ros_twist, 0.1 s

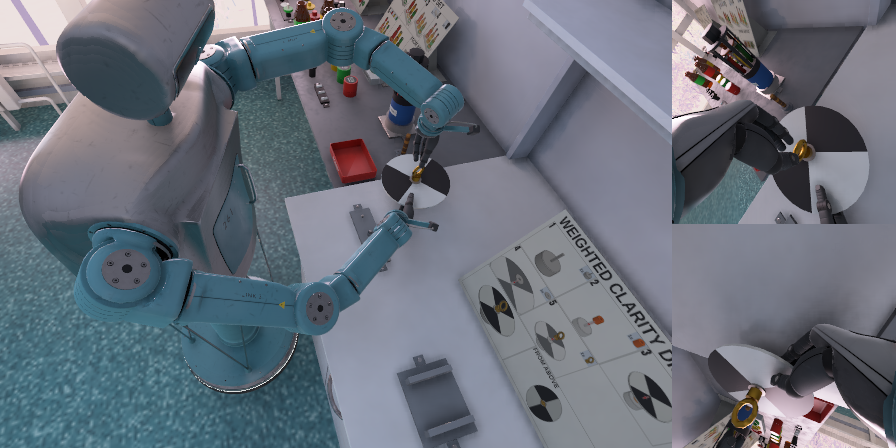R 556 200 51, 30 95 1, 0 1 -100, 0, tips 15 36 123, 21 49 124, 4 50 124. L 571 270 140, 2 -25 -97, 4 -97 25, 14, tips 15 -32 125, 21 -61 126, 4 -61 125. Base. Camera 346 -426 825, 1 56 -83, 100 7 5

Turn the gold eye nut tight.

right_twist: {linear: {x: 0.000, y: 0.000, z: 0.000}, angular: {x: 0.00, y: 0.00, z: 0.00}}
right_gripper: {position: 0.000}
right_thumb: {thumb_x: 0.000, thumb_y: 0.000, thumb_z: 0.000}
right_index: {index_x: 0.000, index_y: 0.000, index_z: 0.000}
right_middle: {middle_x: 0.000, middle_y: 0.000, middle_z: 0.000}
left_twist: {linear: {x: -0.003, y: -0.005, z: -0.007}, angular: {x: -0.01, y: -0.03, z: 1.26}}
left_gripper: {position: 0.014}
left_thumb: {thumb_x: 0.000, thumb_y: 0.000, thumb_z: 0.000}
left_index: {index_x: 0.000, index_y: 0.000, index_z: 0.000}
left_middle: {middle_x: 0.000, middle_y: 0.000, middle_z: 0.000}
cmd_vel: {linear: {x: 0.000, y: 0.000}, angular: {z: 0.00}}
